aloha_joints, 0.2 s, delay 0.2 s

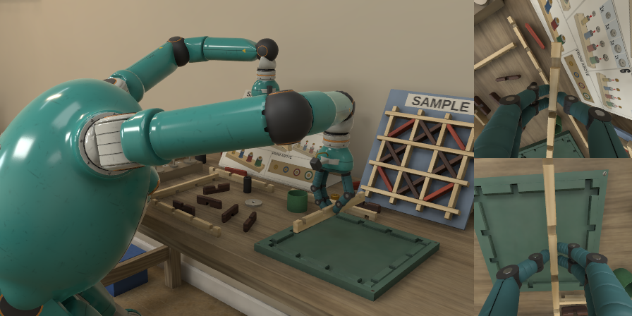R joints 121 68 -88 93 103 -84 -69, 554 -215 886, -1 -2 -100, -50 87 -1, 6, tips 0 -11 145, 12 11 146, -12 11 146. L joints 133 74 -94 89 -69 91 42, 554 256 976, 0 0 -100, 100 0 0, 6, tips 0 13 144, 12 -10 146, -12 -10 146. Torso joints 375. Base. Camera 26 -1198 1320, 28 92 -28, 96 -29 0
[2.327, 1.290, -1.636, 1.559, -1.210, 1.580, 0.731, 0.05, 0.000, 0.013, 0.144, 0.012, -0.010, 0.146, -0.012, -0.010, 0.146, 2.108, 1.189, -1.541, 1.630, 1.791, -1.467, -1.211, 0.05, 0.000, -0.011, 0.145, 0.012, 0.011, 0.146, -0.012, 0.011, 0.146, 0.375, 0.000, 0.000, 0.000]

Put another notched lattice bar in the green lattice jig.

[2.327, 1.292, -1.636, 1.560, -1.209, 1.580, 0.731, 0.00, 0.000, -0.011, 0.131, 0.012, 0.008, 0.137, -0.012, 0.008, 0.137, 2.043, 1.149, -1.532, 1.555, 1.803, -1.422, -1.263, 0.00, 0.000, 0.012, 0.133, 0.012, -0.008, 0.137, -0.012, -0.008, 0.137, 0.375, 0.000, 0.000, 0.000]
